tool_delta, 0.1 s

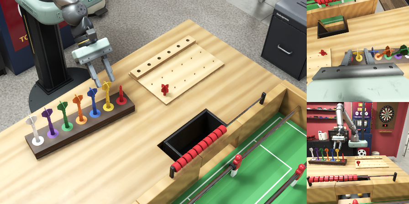R -136 973 922, 39 72 -58, -83 0 -56, 37. Base. Camera 1130, 1 76 65, 100 -1 0

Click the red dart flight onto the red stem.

R511492480501500491500 B500500500
